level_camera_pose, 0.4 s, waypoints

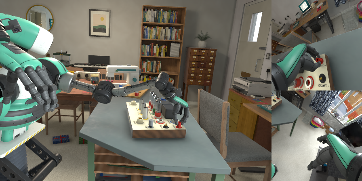R -237 148 440, 1 100 0, 99 -1 -15, 96, tips 15 -12 123, 21 106 124, 4 106 125, -13 107 122, -28 104 102. L 222 358 874, -1 100 -1, -92 -1 -40, 10, tips 15 -33 124, 23 -59 125, 6 -58 124, -10 -40 62, -21 -39 56. Base. Camera 433, 1 24 97, 100 -5 0
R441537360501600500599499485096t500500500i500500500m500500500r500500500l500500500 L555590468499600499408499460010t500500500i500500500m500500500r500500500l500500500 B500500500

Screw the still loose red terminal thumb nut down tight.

L556589469499600499413499548000t502483494i499508497m500507497r500500497l500500498
